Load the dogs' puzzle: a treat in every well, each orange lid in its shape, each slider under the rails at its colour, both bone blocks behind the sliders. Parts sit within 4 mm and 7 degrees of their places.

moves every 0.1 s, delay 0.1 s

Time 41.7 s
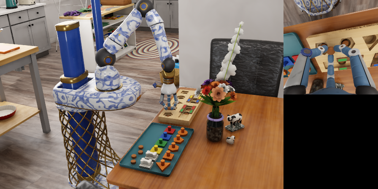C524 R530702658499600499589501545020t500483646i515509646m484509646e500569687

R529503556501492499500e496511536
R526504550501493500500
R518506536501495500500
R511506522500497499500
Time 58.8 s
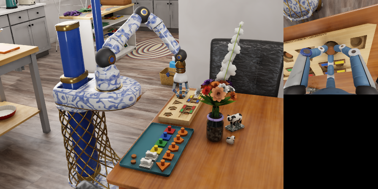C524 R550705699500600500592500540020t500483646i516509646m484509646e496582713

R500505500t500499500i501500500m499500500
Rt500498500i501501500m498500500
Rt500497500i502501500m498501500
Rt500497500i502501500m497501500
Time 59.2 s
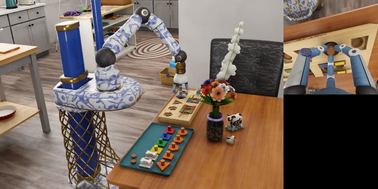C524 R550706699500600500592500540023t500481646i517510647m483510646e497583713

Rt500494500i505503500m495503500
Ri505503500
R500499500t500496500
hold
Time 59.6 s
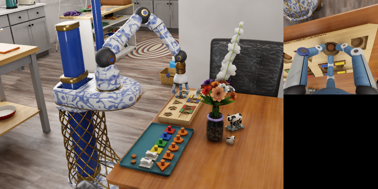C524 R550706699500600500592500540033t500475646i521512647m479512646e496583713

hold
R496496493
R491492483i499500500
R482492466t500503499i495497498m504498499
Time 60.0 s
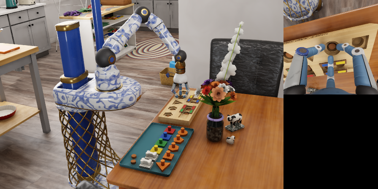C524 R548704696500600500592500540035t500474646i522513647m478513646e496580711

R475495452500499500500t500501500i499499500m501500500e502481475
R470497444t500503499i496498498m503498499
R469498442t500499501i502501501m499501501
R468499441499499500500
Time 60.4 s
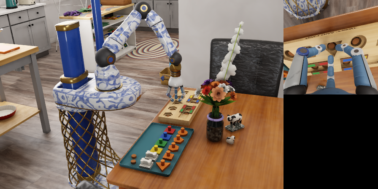C524 R539703678500600501591499541030t500476646i519511646m480512646e497574702

R469500441e505488458
R469500441e505491457
R469500441500499501500e504493454
R469500441500498501500e502494453
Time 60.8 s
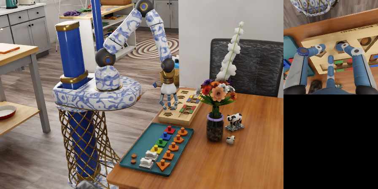C524 R526703653501600500591499542034t500475647i521512647m479512647e500568683

R469500441e499496453
R469500441499499500500e497498453
R469500442499499500500e495500454
R469500442499499500500e494502456
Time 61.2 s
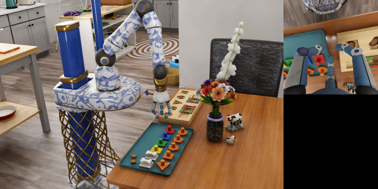C524 R514703628500600501590499544034t500475647i521512647m479512647e500566662

R468500441499499500500e493504457
R468500440499499500500e492507459
R469500442499499500500e492509461
R469500442
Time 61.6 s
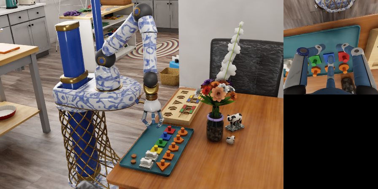C524 R501703603501600500589499545034t500475647i521512647m479512647e498568644

R469500441500499500500
R469500441
R469501442499499500500e490517465
R469502442
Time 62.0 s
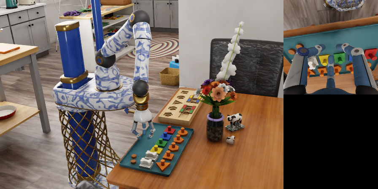C524 R488703578500600501589499547034t500475647i521512647m479512647e494573627

R472504446499499500500
R478506458
R486508473
R494505487
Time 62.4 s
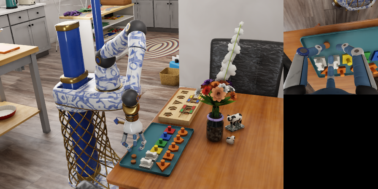C524 R477706557500600501588499547034t500475647i521512647m479512647e489583611

hold
hold
hold
hold
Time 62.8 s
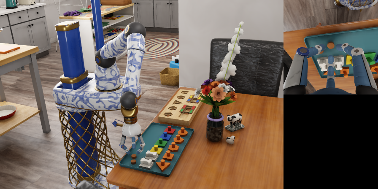C524 R477706556500600500588500548034t500475647i521512647m479512647e488583611

hold
R501500501
hold
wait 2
R499508501
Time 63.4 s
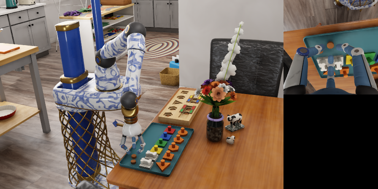C524 R477706557500600500588500547034t500475647i521512647m479512647e488583611

R499516501t500503500i498498500m503498500
R499519500t500505500i496497500m504497500e503513493
R500516500t500505500m505497500
R501509500t500505500i495498500m504497500
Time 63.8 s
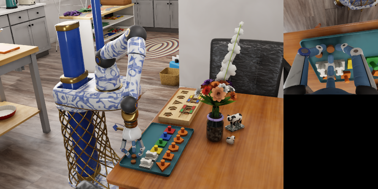C524 R477713557500600500588500548026t500479647i519510647m482510647e489588608

R500503500t500503499i496498499m504498499
Rt500503499i496498498m504498498
Rt500503499i496498498m504498498
R501499501
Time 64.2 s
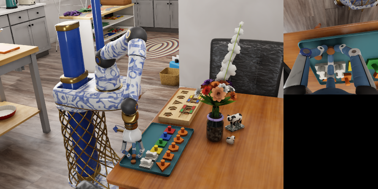C524 R477713557500600500588500548020t500482646i516509646m484509646e489588608

R502490503500499500500i498499499
R505481507
R514474520500499500500
R525473535500498500500
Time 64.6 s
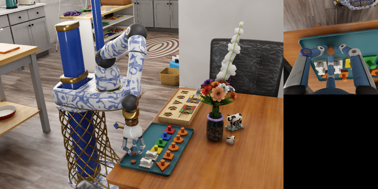C524 R478708559500600500588500548020t500482646i516509646m485509646e489585610

R534479547e515473541
R537488552501498500500e517479542
R539495553501497500500e516485540
R538498553501497500500e514488539
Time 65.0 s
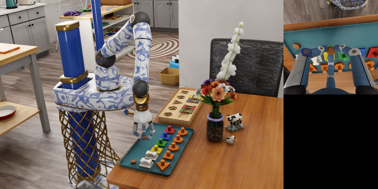C524 R494701581500600499586500551020t500482646i516509646m485509646e495572630

R538499554501497500500e513490538
R538500555501497501500
R539500554500496500500
R538500554501496500500
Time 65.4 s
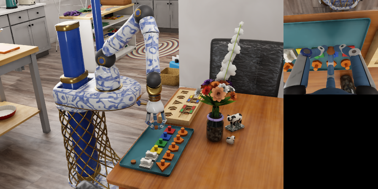C524 R507701601500600500584500555020t500482646i516509646m485509646e499570642

R538499553501497500500e510499541
R538500553501497500500e510501543
R538500553500497500500e508503542
R538500552500496500500e506504541
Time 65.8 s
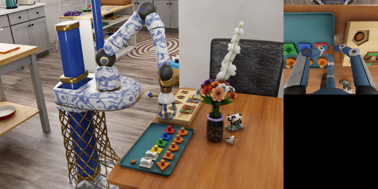C524 R525701626500600499581501559020t500482646i516509646m485509646e503569664

R538499553501496500500e505506541
R538500554501497500500e504508540
R538500553501497499500e503510538
R538500553501497499500
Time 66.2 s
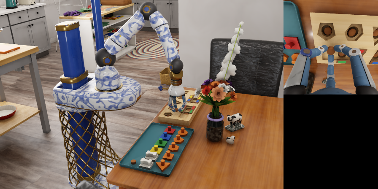C524 R539701646499600500578501562020t500482646i516509646m485509646e504571678

R538500553500497499500
R538500552500497500500
R538500552501497500500e503518530
R538500552501497499500e503521529
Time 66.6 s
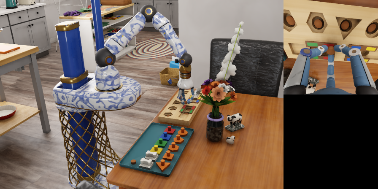C524 R554701668499600499575501566020t500482646i516509646m485509646e505577693

R537502551500497499500
R535504549t500503499m502498499
R527506537501499500500
R518508524501499499500
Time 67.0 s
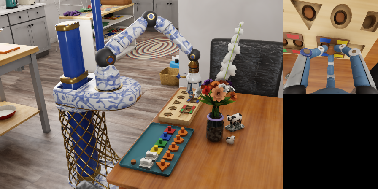C524 R570702691499600499573501568020t500482646i516509646m485509646e507589705

R509505511501499499500
hold
hold
hold
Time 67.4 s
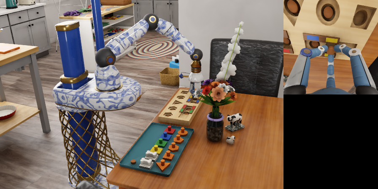C524 R572704694500600500572500569020t500482646i516509646m485509646e508591706

hold
hold
R500502499t500501500i499499500m501499500
R500504499t500499500i499500500m501500500
R500504500i501501500m499500500
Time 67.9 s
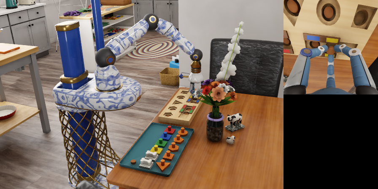C524 R572705694500600500572500569021t500482647i516509646m484509646e508592706

Rt500498500i502501500m498501500
Rt500498500
R500499500t500497500i503502500m497502500
Rt500494500i504502500m493504500
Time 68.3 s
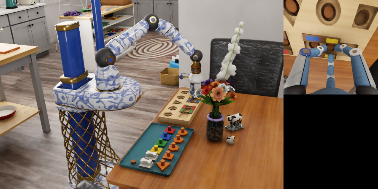C524 R572705694500600500572500569025t500479647i518510646m483510646e508592706

Ri504502500m494504500
Rm496502500
Ri502501500
R499499499500501500500t500497500i503502500m498501500
R499497498498504501500t500492500i508504500m493504500
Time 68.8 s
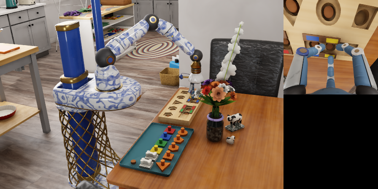C524 R572705694500600500572500569035t500474647i522513646m477513646e508592706

R498495496496508501500t500487500i512507500m489507500
R497495492493515502500t500483500i515509500m485509500
R495495489491521503500t500486500i512507500m488507500e495512518
R494496487489524503500
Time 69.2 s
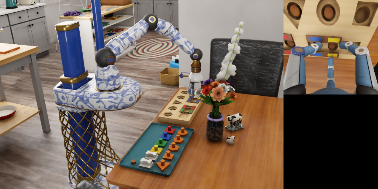C524 R571703691498600493582506556064t500460647i534520646m466520646e507594710

R494496487487524503500
R494496487487525502500t500499500
R495497488487523500500
R496503490490517500500
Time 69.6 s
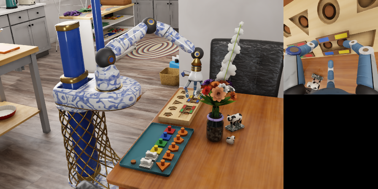C524 R568701686490597478596515522075t500454647i539523646m461523646e505601717

R497509494494510500500
R499512497497505500500
R500511499
R500509500
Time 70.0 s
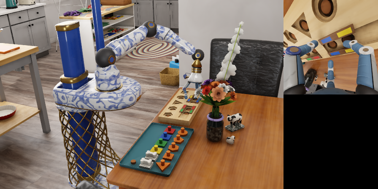C524 R568704683487595472599515508075t500454647i539523646m461523646e506606718

R500505501
R500502502
R500502503i502501501
R500501504
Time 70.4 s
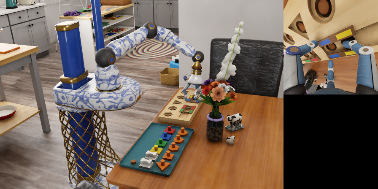C524 R568706683487595472599515508074t500454647i538522646m461523646e506606718

R500501505i505502501
R500500503
R500498501i506503501
R500494500i506503501
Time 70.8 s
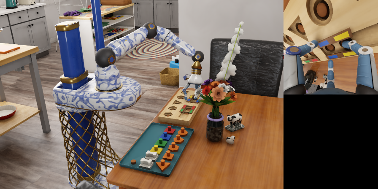C524 R568706685488595472599515508074t500454647i538522646m461523646e506606718

R500489501501500500500t500503500i499499501m502499500e497495502
R502485505505500497500t500509500i490494500m507496500
R505484510511500494500t500512500i490494500m510494501
R509492518518500492500t500512500i489494500m510494501
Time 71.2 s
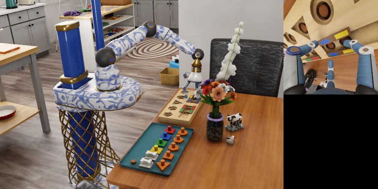C524 R568701687490597477599512508067t500459647i537521647m464521646e504600717

R511500522521500490500t500512500i489494500m510494500
R509502516515500493500t500503499i495498499m504498499
R503500507507500497500t500511497i485492495m514492495
Rt500503500i496498500m504498500
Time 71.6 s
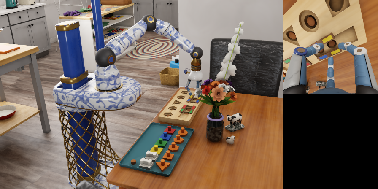C524 R572701694500600499600501510044t500470646i526515647m474515646e506594711

R500500500t500507498i492495497m508496497
R500500499t500497501i503501502m497502502
R496497494t500503499i496498499m503498499
R490493486t500506499i493496498m507496498
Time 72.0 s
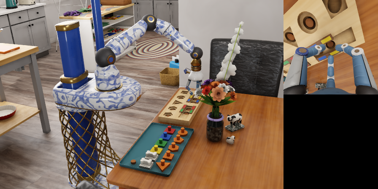C524 R572701694500600500600500510032t500475645i520512645m480512645e506593711

R480492471500501500500t500500501i501501501m499500501e494483493
R471494456500502500500t500500501i498499500m502499500e494479487
R465497447500503500500t500496502i506503503m495503503e496477480
R463498444499503500500e499478475
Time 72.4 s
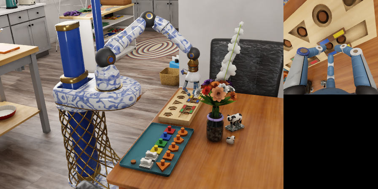C524 R565698683500600500600500509028t500477646i518511645m482511645e504587708

R462499444499503500500e500480473
R462499443500503501500i502501500e502483470
R462500443500503501500e503486468
R462500444499503501500e503488466
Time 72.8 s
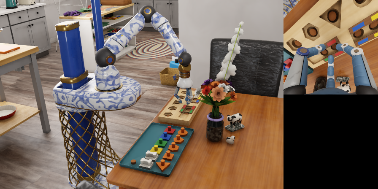C524 R549698659501600501600499504033t500475647i522512647m479512647e504578696

R462500444499504500500e503490464
R463499444499504500500e503493462
R462500443500504501500e503495460
R463500443500504501500e502498459
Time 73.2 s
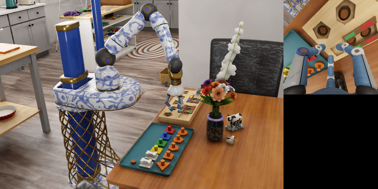C524 R534698635501600500600499499034t500475647i522513647m479512647e506573680

R462500443499504500500e501500458
R462500443499504500500e500501458
R462500444499504500500e499504457
R463500444500504501500
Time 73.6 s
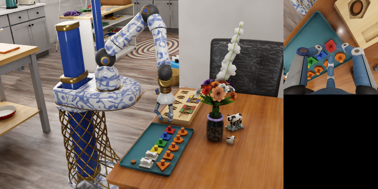C524 R519698611501600500600499493034t500475647i522513647m479512647e506572662

R463500444500504501500
R462499443499503500500
R462500443499503500500e492512456
R462500443499504500500e492516458
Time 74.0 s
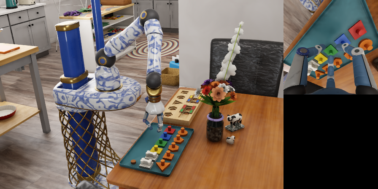C524 R501698584500600500599500488034t500475647i522513647m479512647e504577638

R463501443499504500500e490518457
R462502444499503500500e486519456
R463506445499503500500e484523456
R465512447e482527457
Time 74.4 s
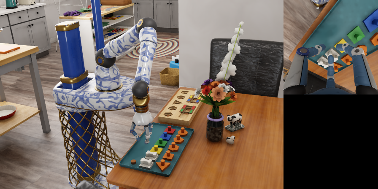C524 R486699561500600501599500483034t500475647i522513647m479512647e499586619

R474516461499502500500e486525467
R484518477
R494513491
R499506497
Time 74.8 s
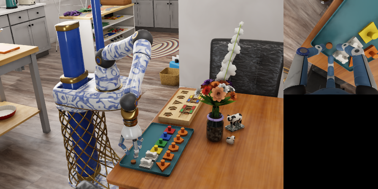C524 R476706546500600501598500481034t500475647i522513647m479512647e495594609

hold
hold
R500508500
R500515500500501500500t500503500i498499500m503498500
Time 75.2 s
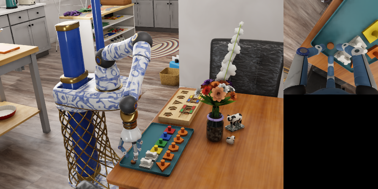C524 R476706546500600500598500481034t500475647i522513647m479512647e495595608

R500518500t500505500i496498500m505497500
R501515500t500505500
R500509500t500505500i496498500m504498500
Rt500501500i499499500m502499500
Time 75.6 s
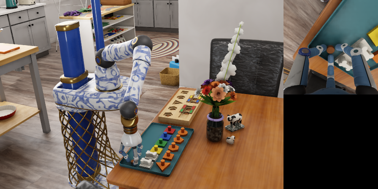C524 R476713546500600500598500480025t500480647i519511647m483510647e495599606

Rt500503499i496498499m504497499
Rt500503499m504497498
R501499501
R502490504500499500500i497498499
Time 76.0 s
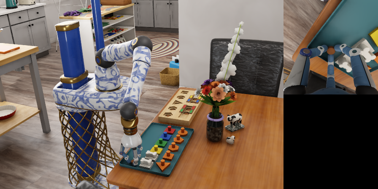C524 R476713546500600500598500480020t500482646i517510646m485509646e495599606

R505480509500498500500
R513475526500497500500e510474525
R522475543500496500500e515467537
R528482555501495500500e516467543
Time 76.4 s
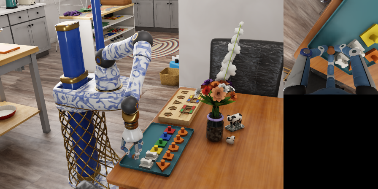C524 R480706553500600499599500483020t500482646i516509646m485508646e498588616

R530489561501494500500e514470545
R530496562501493500500e512476544
R531498563501493500500
R531499562501493501500
